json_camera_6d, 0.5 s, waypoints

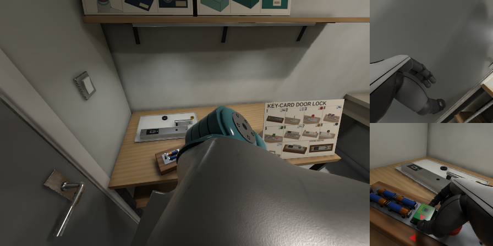R 59 119 656, -52 79 32, -49 -59 65, 20, tips 18 22 124, 15 70 125, 7 45 63. L -121 674 143, -10 -50 86, 99 -6 8, 38, tips 15 -20 124, 21 -74 125, 4 -74 125. Base. Head -76 40. Camera 1395, 0 -76 -65
{"right": {"position": [0.059, 0.119, 0.656], "rotation": [-0.698, -0.182, -0.693, -0.488, -0.587, 0.646], "gripper": 0.020, "thumb": [0.018, 0.022, 0.124], "index": [0.015, 0.070, 0.125], "middle": [0.007, 0.045, 0.063]}, "left": {"position": [-0.121, 0.674, 0.143], "rotation": [-0.012, -0.863, -0.505, 0.995, -0.062, 0.082], "gripper": 0.038, "thumb": [0.015, -0.020, 0.124], "index": [0.021, -0.074, 0.125], "middle": [0.004, -0.074, 0.125]}, "base": [0.000, 0.000, 0.000], "head": [-1.321, 0.707]}

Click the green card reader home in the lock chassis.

{"right": {"position": [0.059, 0.122, 0.658], "rotation": [-0.697, -0.184, -0.693, -0.488, -0.586, 0.647], "gripper": 0.005, "thumb": [0.021, 0.059, 0.110], "index": [0.021, 0.034, 0.110], "middle": [0.007, 0.045, 0.063]}, "left": {"position": [-0.121, 0.674, 0.143], "rotation": [-0.012, -0.863, -0.505, 0.995, -0.062, 0.082], "gripper": 0.039, "thumb": [0.015, -0.019, 0.124], "index": [0.021, -0.074, 0.125], "middle": [0.004, -0.074, 0.125]}, "base": [0.000, 0.000, 0.000], "head": [-1.320, 0.707]}
